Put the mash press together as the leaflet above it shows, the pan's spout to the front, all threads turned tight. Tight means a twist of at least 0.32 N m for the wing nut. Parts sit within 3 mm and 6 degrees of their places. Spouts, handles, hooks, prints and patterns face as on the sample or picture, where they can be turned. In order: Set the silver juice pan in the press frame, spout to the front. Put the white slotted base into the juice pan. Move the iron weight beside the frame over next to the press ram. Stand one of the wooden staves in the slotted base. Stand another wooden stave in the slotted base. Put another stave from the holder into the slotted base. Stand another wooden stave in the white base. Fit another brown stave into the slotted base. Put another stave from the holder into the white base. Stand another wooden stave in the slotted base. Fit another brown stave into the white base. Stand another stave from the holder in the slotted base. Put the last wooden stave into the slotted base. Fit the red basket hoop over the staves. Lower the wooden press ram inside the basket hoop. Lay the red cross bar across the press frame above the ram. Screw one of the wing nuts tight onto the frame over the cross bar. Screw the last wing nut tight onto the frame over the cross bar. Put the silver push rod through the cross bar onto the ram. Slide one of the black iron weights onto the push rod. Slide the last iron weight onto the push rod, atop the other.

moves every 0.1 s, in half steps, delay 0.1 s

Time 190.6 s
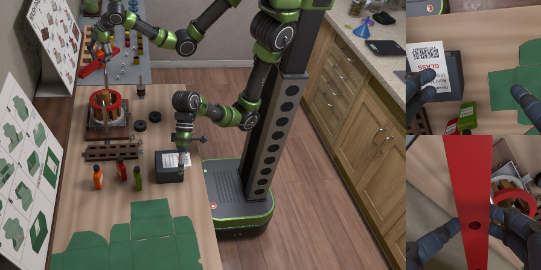C544 R403729595491596475593499464027t500479644i512524646m488523646e497716626 L502749471500600500498500400090t500554646i512447647m488448646e563739529

R545498369498426500500
R538512388498436500500
R528524412498450500500
R518522447500470500500t500521492
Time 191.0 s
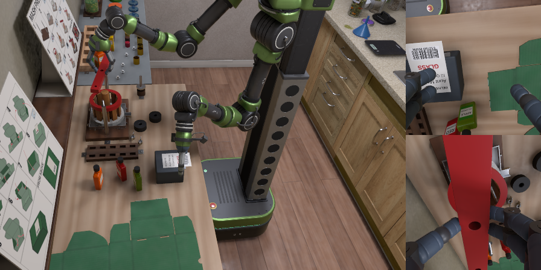C544 R410729573503596474600499505027t500479644i512524646m488523646e497714619 L502749470500600500498500400090t500554646i512447647m488448646e563739529

hold
hold
R504498501498498500500
hold
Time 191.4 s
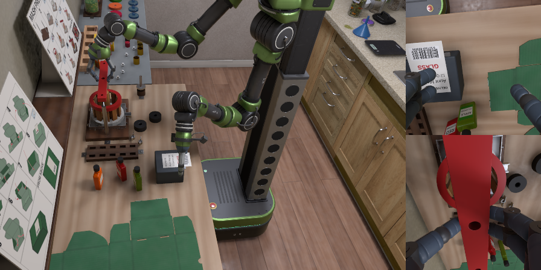C544 R413732566506597475598499518027t500479644i512524646m488523646e498714617 L502749470500600500498500400090t500554646i512447647m488448646e563739529

hold
hold
R501500504
R501504504500502500500
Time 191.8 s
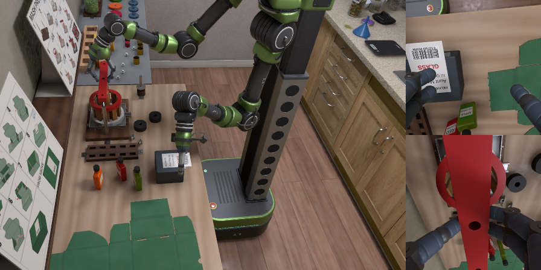C544 R413732566507596474598498519027t500479644i512524646m488523646e498714617 L502749470500600500498500400090t500554646i512447647m488448646e563739529

R501510504
R501514504
R503526503
R503538503
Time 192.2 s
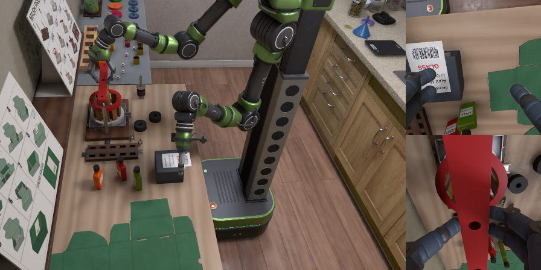C544 R412735567507596474598498518027t500479644i512524646m488523646e498715618 L502749470500600500498500400090t500554646i512447647m488448646e563739529

R503540503
R501534502
R501520502
R501508502500500500500
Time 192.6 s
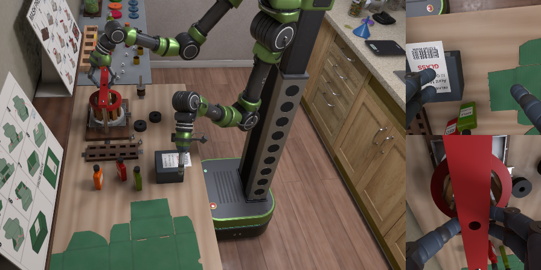C544 R412742567507596474598498518027t500478644i512524646m488523646e500716619 L502749470500600500498500400090t500554646i512447647m488448646e563739529

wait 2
Rt500516495i500487496m500483495
Rt500505499i500496499m500494499
Rt500499500i500501500m500501500
Rt500498500i500502500m500502500
R503496503t500497500i500503500m500503500
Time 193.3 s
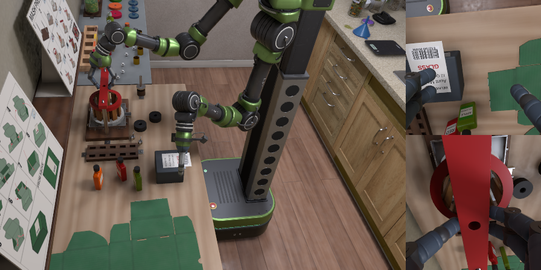C544 R412742567507596474598498518031t500477645i512525646m488524646e500716619 L502749470500600500498500400090t500554646i512447647m488448646e563739529

R502490502t500497500i500503500m500503500
R499472504
R497454505t500503501i500497501m500496500
R508446500t500503501i500490501
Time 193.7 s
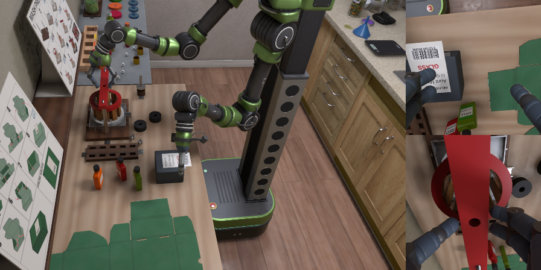C544 R412740567507596474598498518037t500474645i512528646m488527646e500716619 L502749470500600500498500400090t500554646i512447647m488448646e563739529

R528450492502500500500t500503501
R559466477505500503500t500504500i500494500m500495500
R584486464509500504500t500505500i500497499m500495500
R598516451511500507500
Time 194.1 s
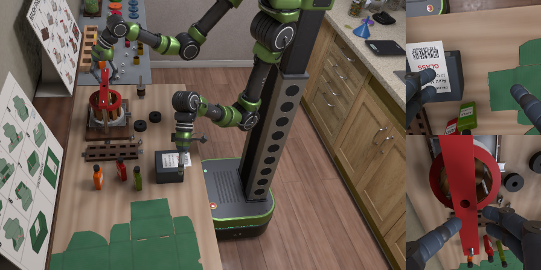C544 R417733565506597476598499518025t500478645i512519647m488521646e500716617 L502749470500600500498500400090t500554646i512447647m488448646e563739529

R599542443513500505500t500506498i500494498m500496499
R592570439515502506500t500501500i500499500m500499500
R583590435516502504500m500499500
R574602435514500503500i500502501
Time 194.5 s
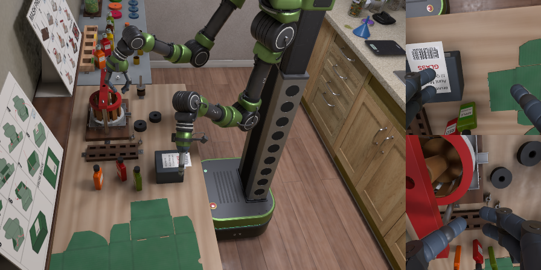C544 R433740555502599483598501518017t500483645i512516646m488518646e511722614 L502749470500600500498500400090t500554646i512447647m488448646e563739529

R569606434514500503500
R566608435514500501500
R566610435514502501500
R564612435514502501500
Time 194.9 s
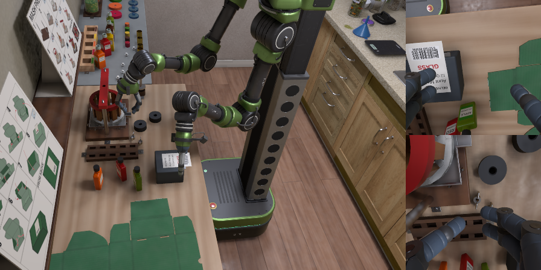C544 R444758544501600492599500517018t500482645i512517646m488517646e520725610 L502749470500600500498500400090t500554646i512447647m488448646e563739529

R559610438512502503500
R547600447510500502500
R536586461506500501500
R521556478504500501500
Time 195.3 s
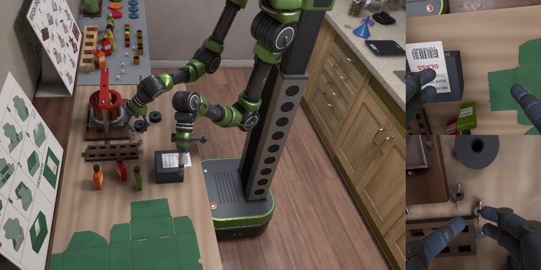C544 R453776534500600499599500516018t500482645i512517647m488517646e524725606 L502749470500600500498500400090t500554646i512447647m488448646e563739529

R510528492
hold
hold
hold
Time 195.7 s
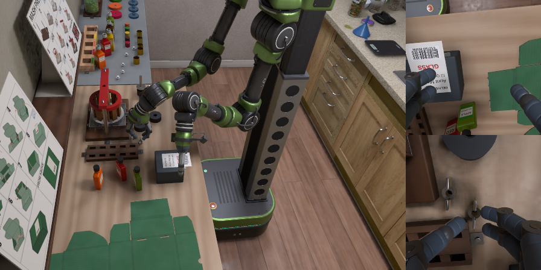C544 R454781532500600500599500516018t500482645i512517647m488517646e525724604 L502749470500600500498500400090t500554646i512447647m488448646e563739529

R500514500
R500530500
R500542500498498500500
R500542502
R501530502
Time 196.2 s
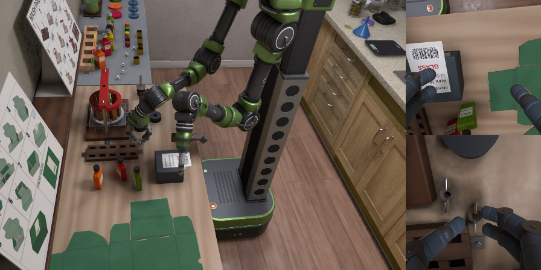C544 R454785532500600500599500516018t500482645i512517647m488517646e524724603 L502749470500600500498500400090t500554646i512447647m488448646e563739529

hold
hold
Rt500504500i500496500m500497500
Ri500495500m500496500
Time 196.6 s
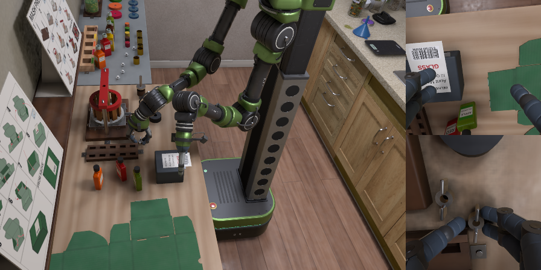C544 R454789532500600499599500517018t500482645i512517647m488517646e524724603 L502749470500600500498500400090t500554646i512447647m488448646e563739529

Rt500505500m500496500
Rt500505500i500495500m500496500
Rt500499500i500499500m500496500
Ri500500499m500495500
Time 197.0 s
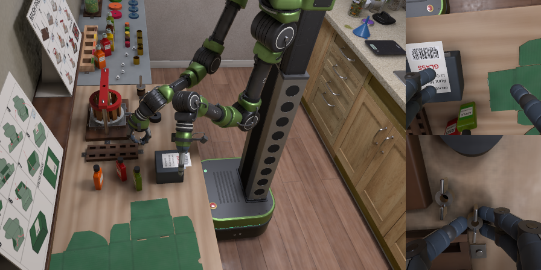C544 R454789532500600499599500517011t500485646i512514647m488514646e524724603 L502749470500600500498500400090t500554646i512447647m488448646e563739529

Rt500504498i500497498m500499499
Rt500508497i500495498m500498498
R501498504t500511496i500493498m500496498
R501486502i500493498m500495498
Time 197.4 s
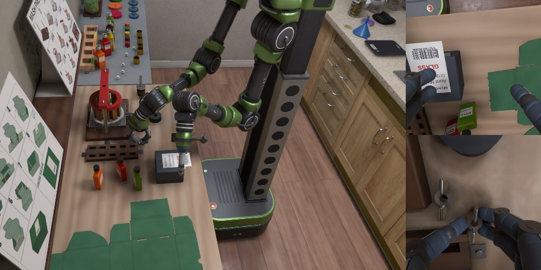C544 R454789532500600499599500517010t500485645i512513646m488512646e524724603 L502749470500600500498500400090t500554646i512447647m488448646e563739529

R501474502t500508497i500492498
R501472502t500506498i500493497
Rt500504499i500494498m500496499
R501492502
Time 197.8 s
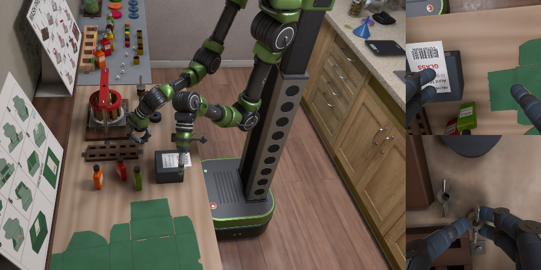C544 R454786532500600499599500517009t500487645i512513647m488512646e524724604 L502749470500600500498500400090t500554646i512447647m488448646e563739529

hold
Rt500506498
hold
R497482503
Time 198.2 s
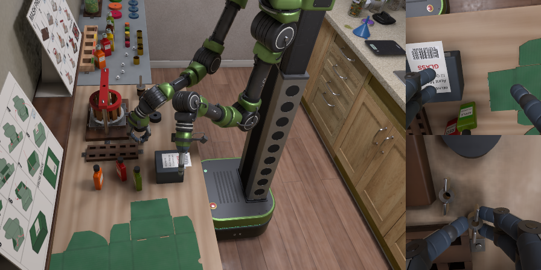C544 R454785532500600499599500517009t500486645i512513647m488512646e524724604 L502749470500600500498500400090t500554646i512447647m488448646e563739529

R486452507500496502500
R473418510498492502500
R460390511498488502500
R454374512498486502500
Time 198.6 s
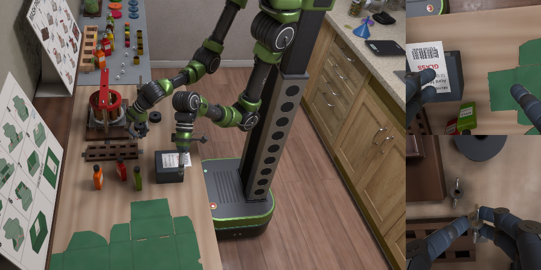C544 R451777533500600499598500520009t500486645i512513647m488512646e524724604 L502749470500600500498500400090t500554646i512447647m488448646e563739529

R448366511498486501500
R446366512498484501500
R442366511498484500500
R438368512496486499500
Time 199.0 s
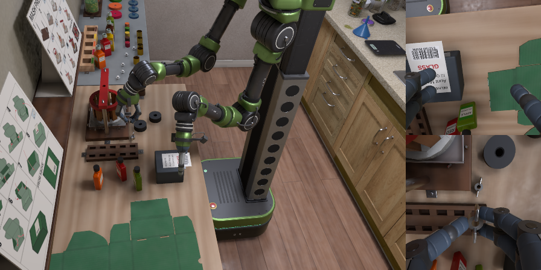C544 R441753534499600497596501529009t500486645i512513647m488512646e516719602 L502749470500600500498500400090t500554646i512447647m488448646e563739529

R429372512496486499500
R421386515496486499500
R415408513496488499500
R414444515498490500500
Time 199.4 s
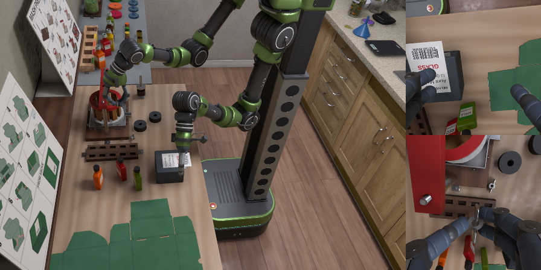C544 R431736536500600495593501536009t500486645i512513647m488512646e508713600 L502749470500600500498500400090t500554646i512447647m488448646e563739529

R420482517498492500500
R439506515498494500500
R465510510498496500500
hold
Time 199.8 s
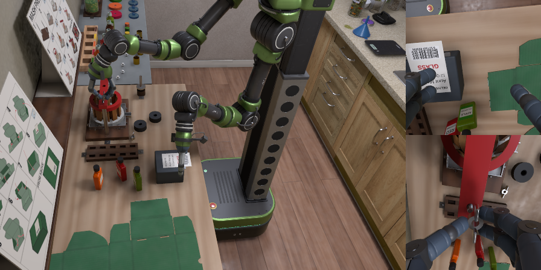C544 R418733538501600495592501540009t500486645i512513647m488512646e499704599 L502749470500600500498500400090t500554646i512447647m488448646e563739529

hold
hold
hold
R501502504502500500500
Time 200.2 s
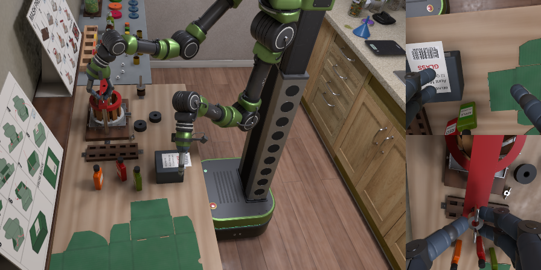C544 R417733538501600494592501540009t500486645i512513647m488512646e498703599 L502749470500600500498500400090t500554646i512447647m488448646e563739529

R501506504502500498500
R501512504
R503514503
R503516503
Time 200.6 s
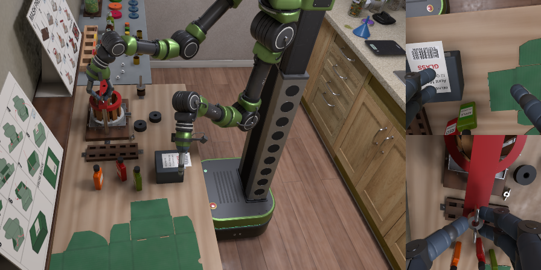C544 R417735538502600495592500540009t500486645i512513647m488512646e498703599 L502749470500600500498500400090t500554646i512447647m488448646e563739529

R503516503500502500500
R502512502500514500500
R502506502500530500500
R501502504500548500500m500495498
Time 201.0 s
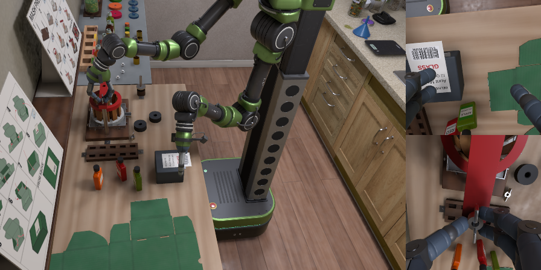C544 R417737538502600495594500534009t500486645i512513646m488512646e498703599 L502749470500600500498500400090t500554646i512447647m488448646e563739529

R501502504500562500500i500494498m500494497
R501502504500570500500t500507497
R501502504500574500500t500508497i500493498m500494497
R501500504500574500500
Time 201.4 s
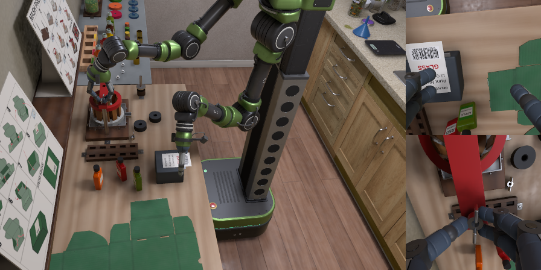C544 R417737538501600495600500504008t500487645i512513646m488512646e499702597 L502749470500600500498500400090t500554646i512447647m488448646e563739529

R501500504500572500500m500494498
R501500504500564500500
R501500504502552500500
R501500504502534500500
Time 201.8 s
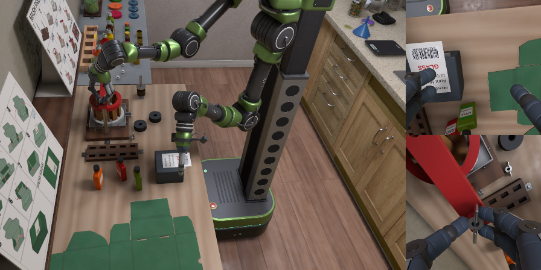C544 R417737538499600495594499466008t500487645i512513646m488512646e498697593 L502749470500600500498500400090t500554646i512447647m488448646e563739529

hold
hold
hold
hold
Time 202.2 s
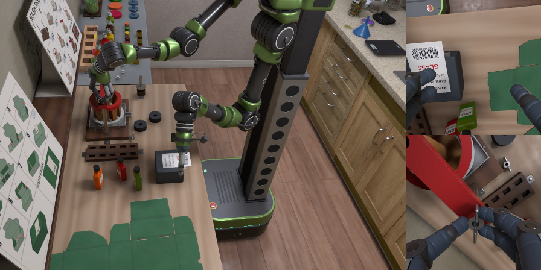C544 R417737538499600496590499456010t500486645i512513647m488513646e497695591 L502749470500600500498500400090t500554646i512447647m488448646e563739529

R501500502t500503499i500496499m500497499
R501498502t500501500i500499500m500499500
Rt500498500i500502500m500502500
R503496503t500497500i500503500m500503500
R509496504502500500500t500496500i500504500m500504500
R517494506504500499500t500492500i500509500m500509500
R523494507507500497500t500488500i500514500m500512500
R527494508507500497500i500511500
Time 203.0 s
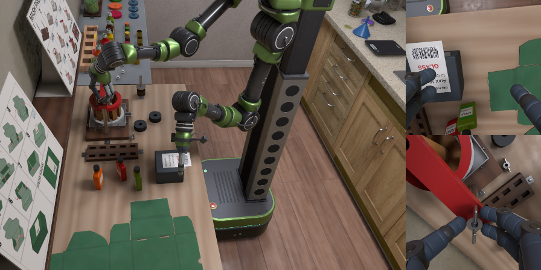C544 R418737539499600497590500456019t500481645i512518647m488517646e498695591 L502749470500600500498500400090t500554646i512447647m488448646e563739529

R535494508i500506500
R545496508t500497500m500503500
R550498497
R547500484
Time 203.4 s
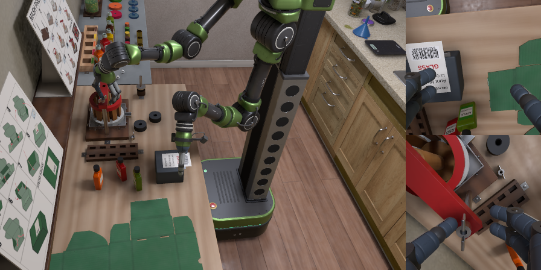C544 R423736540500600500590500456038t500472645i512528647m488527646e500698591 L502749470500600500498500400090t500554646i512447647m488448646e563739529

R535500465
R521500454t500503500
R497500450t500505500
R472500451t500505500
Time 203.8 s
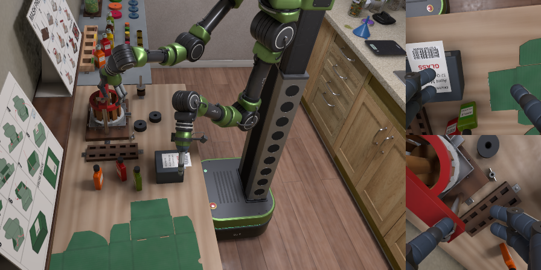C544 R429736537500600500589500455042t500468646i512528647m488528646e503699589 L502749471500600500498500400090t500554646i512447647m488448646e563739529

R453500471
R446500496
R451498526t500498500
R466498548t500496500
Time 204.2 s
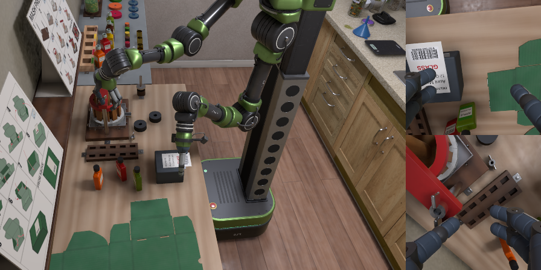C544 R422736530500600500590500456035t500475645i512528647m488528646e498688585 L502749470500600500498500400090t500554646i512447647m488448646e563739529

R491498557
R514500557t500495501
R535498543t500495501
R549500528
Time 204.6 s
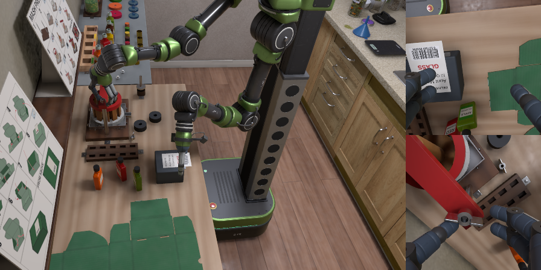C544 R419736537500600500590500456037t500473645i512528647m488528646e498693589 L502749470500600500498500400090t500554646i512447647m488448646e563739529

R554500504t500497500
R553500484
R537500463
R519500451t500503500
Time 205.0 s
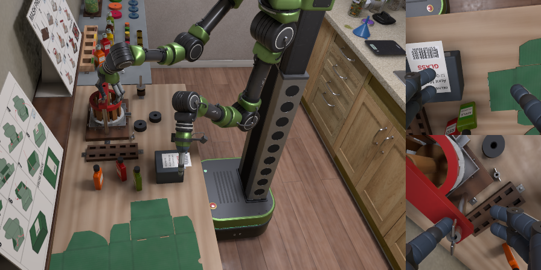C544 R426736539499600499590500456044t500466646i512528647m488528646e503701591 L502749470500600500498500400090t500554646i512447647m488448646e563739529

R493498449t500506500
R473498447t500506500
R468498460
R478500479
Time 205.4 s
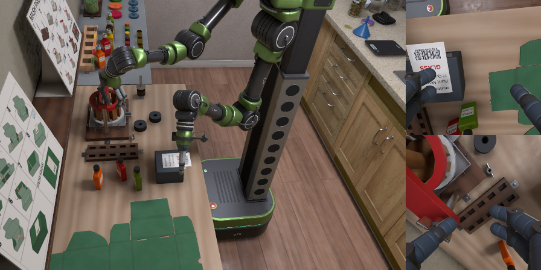C544 R428736533500600500589500455038t500473645i512528647m488528646e502694586 L502749471500600500498500400090t500554646i512447647m488448646e563739529

Rt500498500
hold
Rt500497500
Rt500496500
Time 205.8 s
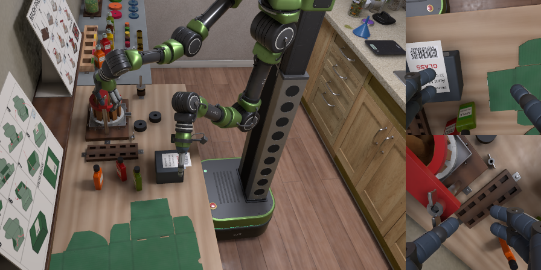C544 R424737529500600500590500456037t500474645i512528647m488528646e500690584 L501749470500600500498500400090t500554646i512447647m488448646e563739529

R492500506
R473500512
R462500524t500496501
R464500541
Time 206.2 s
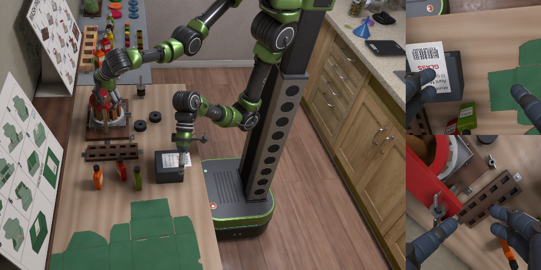C544 R423737530500600500590500456038t500472645i512528647m488528646e499689585 L502749470500600500498500400090t500554646i512447647m488448646e563739529

R482500553
R505500559
R528498549
R545498535
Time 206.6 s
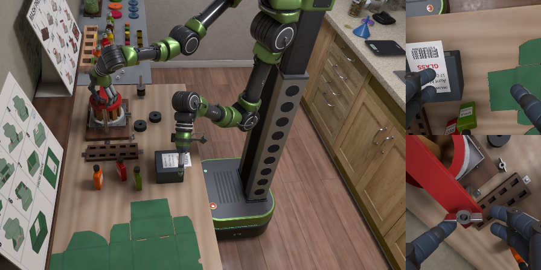C544 R419737536500600500590500456039t500471645i512528647m488528646e497692588 L501749470500600500498500400090t500554646i512447647m488448646e563739529

R555498513t500497500
R554498488
R542498469t500501500
R525500454t500503500
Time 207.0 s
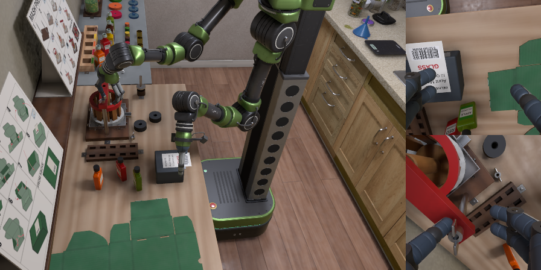C544 R427737539499600500590500456045t500465646i512528647m488528646e503701591 L502749470500600500498500400090t500554646i512447647m488448646e563739529

R501500449t500506500
R477498448t500506499
R456498459t500504500
R444500485t500501500
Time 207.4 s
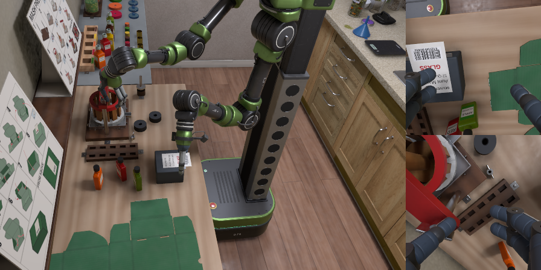C544 R428737533500600500589500455039t500472645i512528647m488528646e502696587 L502749471500600500498500400090t500554646i512447647m488448646e563739529

R447500515
R462500540t500497501
R485498556t500496501
R509498560t500495501
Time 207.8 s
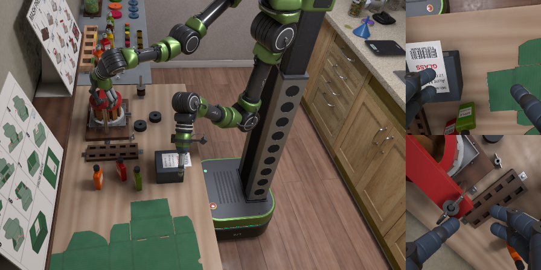C544 R420737532500600500590500456036t500475645i512528647m488528646e497688586 L501749470500600500498500400090t500554646i512447647m488448646e563739529

R530498548t500495500
R546498531t500495500
R554500508
R553500485
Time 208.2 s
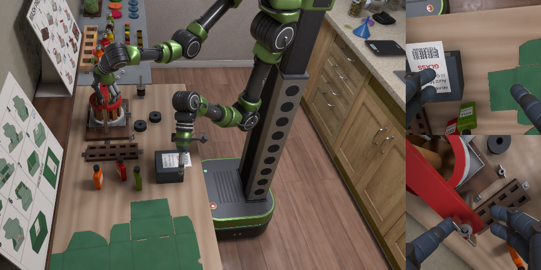C544 R422737540499600499590500456041t500470646i512528647m488528646e500698591 L502749470500600500498500400090t500554646i512447647m488448646e563739529

R542498471
R525500461t500503500
R507500461t500505500
R491498461t500507500
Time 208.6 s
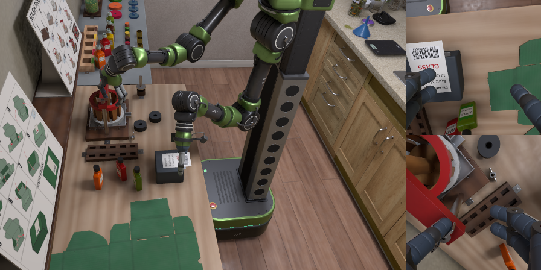C544 R429737537500600500590500456045t500465646i512528647m488528646e504701590 L502749471500600500498500400090t500554646i512447647m488448646e563739529

R481498465t500506499
R477500474
R483500486
R491498496t500498501
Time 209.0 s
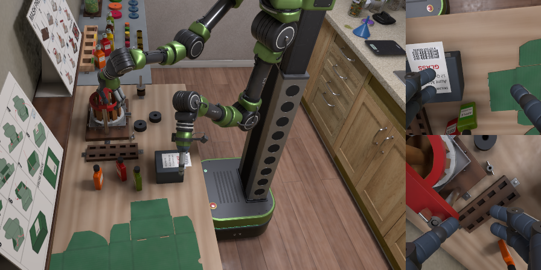C544 R427737532500600500590500456036t500474645i512528647m488528646e501694586 L502749470500600500498500400090t500554646i512447647m488448646e563739529

Rt500497501
Rt500496501
Rt500495501
hold
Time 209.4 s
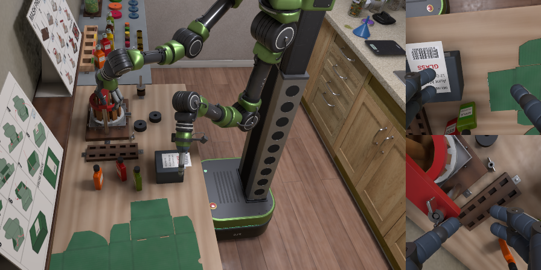C544 R426737531500600500590500456036t500475645i512528647m488528646e501693586 L502749470500600500498500400090t500554646i512447647m488448646e563739529

R498498501t500494501
R491498502t500494501
R483498502
R479498503t500494501
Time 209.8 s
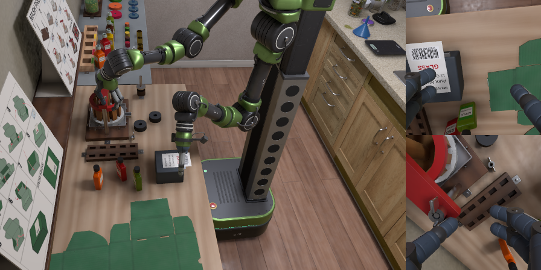C544 R425737531500600500590500456038t500473645i512528647m488528646e500693586 L502749470500600500498500400090t500554646i512447647m488448646e563739529

R478498505
R484500507
Rt500495500
R497498505
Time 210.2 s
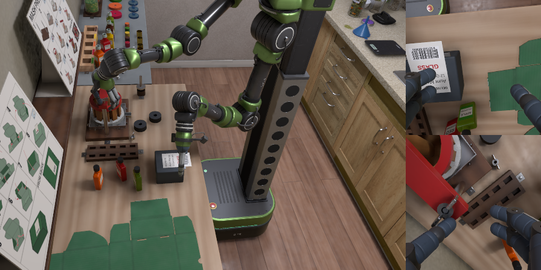C544 R422737531500600500590500456041t500470646i512528647m488528646e498689585 L502749470500600500498500400090t500554646i512447647m488448646e563739529

Rt500498500
hold
hold
R496498509t500500499
R493498515t500501500
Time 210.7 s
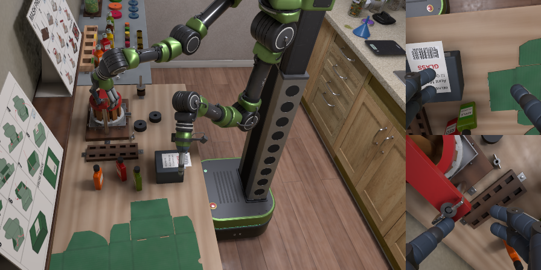C544 R421737531500600500590500456042t500468646i512528647m488528646e498689585 L502749470500600500498500400090t500554646i512447647m488448646e563739529

R489498522
R490498524
hold
hold
